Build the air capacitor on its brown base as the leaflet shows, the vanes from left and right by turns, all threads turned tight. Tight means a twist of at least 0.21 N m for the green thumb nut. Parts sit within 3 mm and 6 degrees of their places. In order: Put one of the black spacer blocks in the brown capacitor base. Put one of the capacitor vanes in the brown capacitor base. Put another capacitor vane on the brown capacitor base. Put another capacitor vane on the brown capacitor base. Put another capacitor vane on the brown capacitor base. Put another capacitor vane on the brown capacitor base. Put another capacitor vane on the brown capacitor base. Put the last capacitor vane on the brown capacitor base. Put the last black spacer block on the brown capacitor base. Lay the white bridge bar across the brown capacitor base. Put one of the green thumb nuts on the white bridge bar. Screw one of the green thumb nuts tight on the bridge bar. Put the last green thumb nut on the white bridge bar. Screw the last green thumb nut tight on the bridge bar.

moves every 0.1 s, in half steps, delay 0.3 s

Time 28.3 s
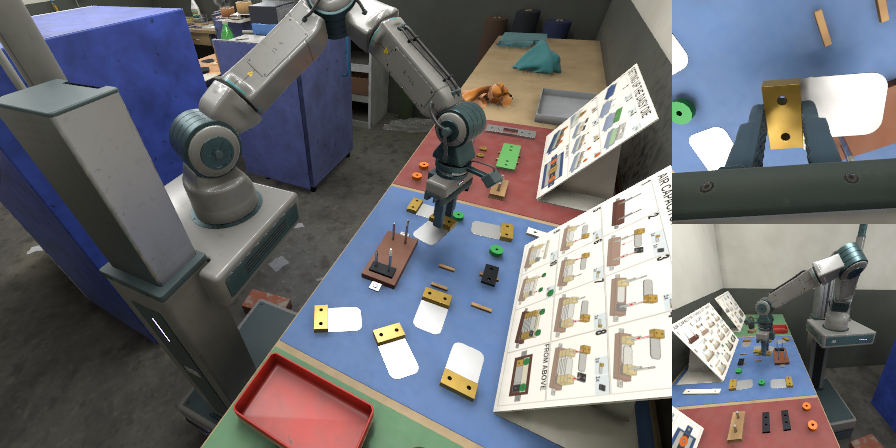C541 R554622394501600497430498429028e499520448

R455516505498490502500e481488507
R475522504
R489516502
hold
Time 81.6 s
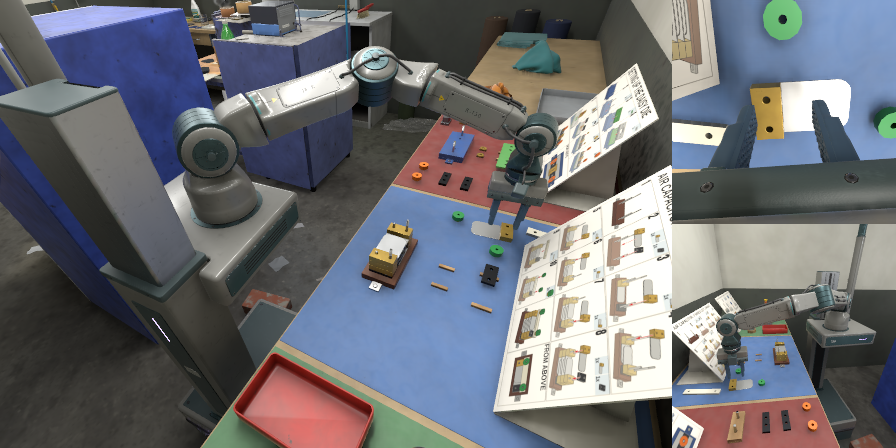C541 R599636401499600499408499540045e521556436

hold
hold
R500514500
R500530500
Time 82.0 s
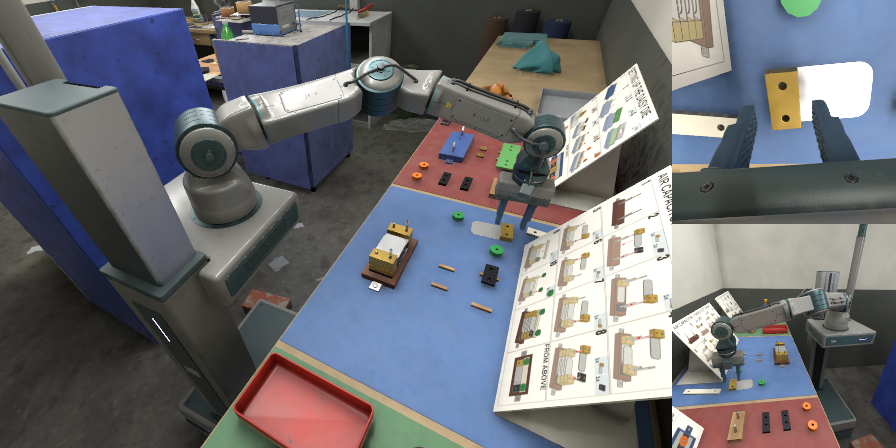C541 R602637402500600500409500542045e522559432

R500536498
R498530498
R498516500
hold
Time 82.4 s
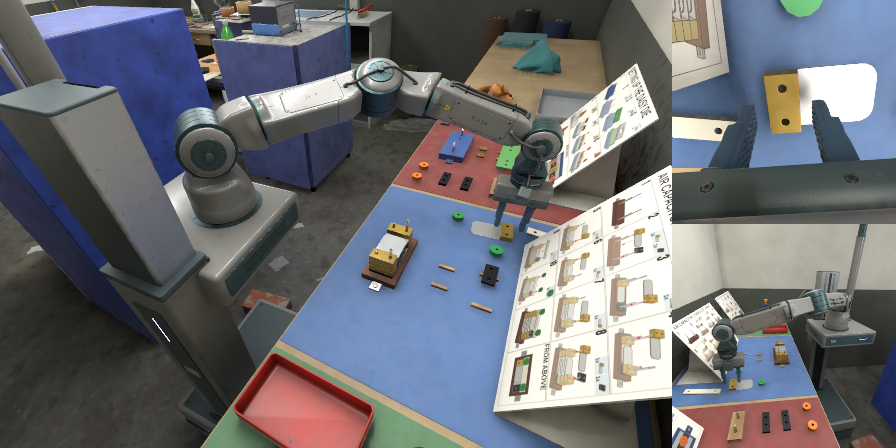C541 R602640402500600500409500542045e522560432

hold
R500500500500498500470
hold
R500500500500500500500
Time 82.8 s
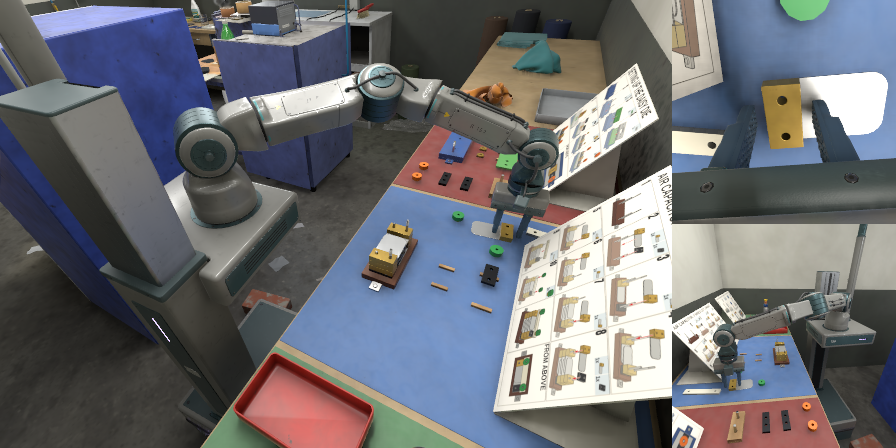C541 R602644402500600500409500542045e523562432

hold
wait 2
R498478500
R490456498500498500500
R460442498500482500500e477448541
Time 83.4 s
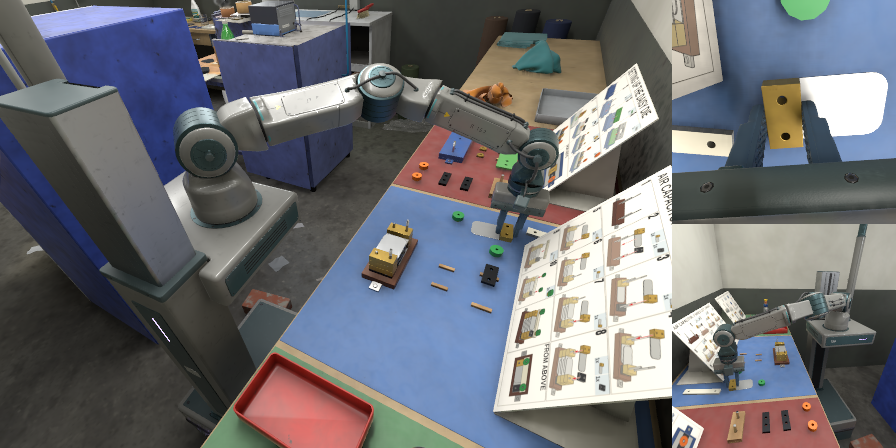C541 R602644402500600500409500541028e523562432

R426446494500464502500
R410452494498448502500
R406458491497436504500
R408462492497430506500
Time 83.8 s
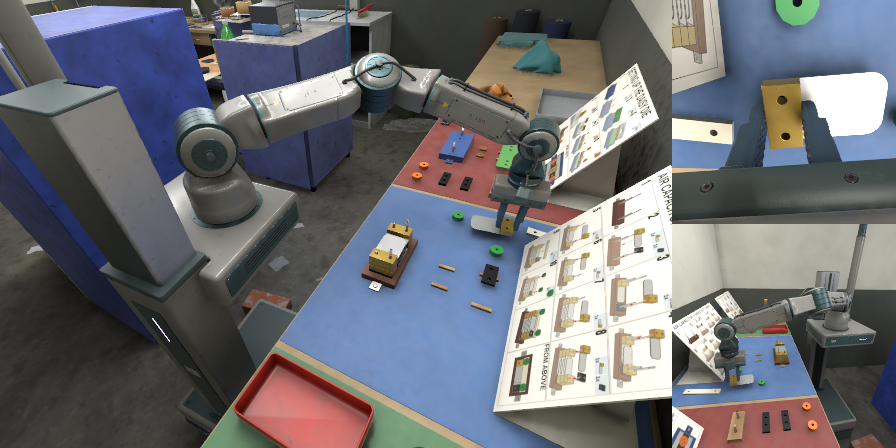C541 R599637401500600500407500536028e521556436

R408464492497430504500e453428531
R408464492495430503500e449428528
R408462492495430503500e446426520
R410464492495430503500e444424509
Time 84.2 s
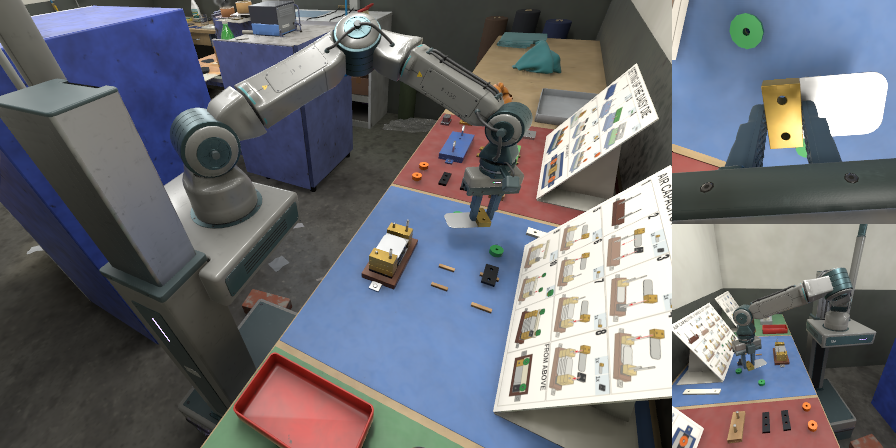C541 R580628400499600499400499493028e511539446

R409468490496430501500e439422502
R406472491496432501500e438422494
R406480491498436502500e439426488
R416490493498454502500
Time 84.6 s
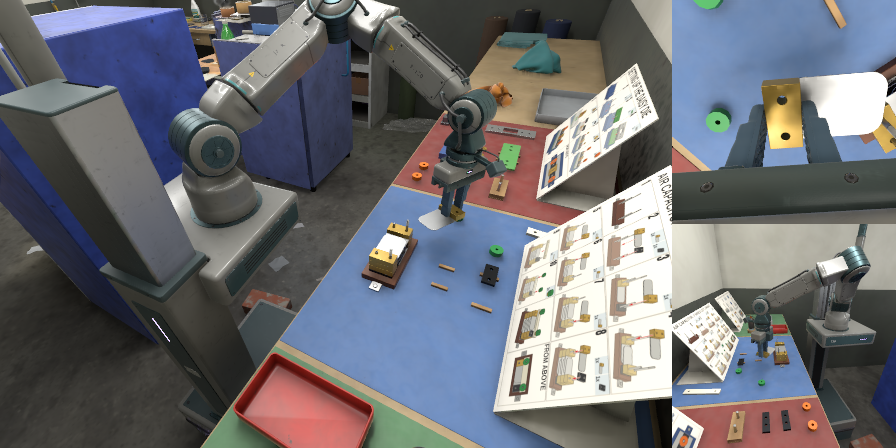C541 R560620398500600496416497445028e499523451

R430500493498476502500
R450506496
R466508497
R482506497
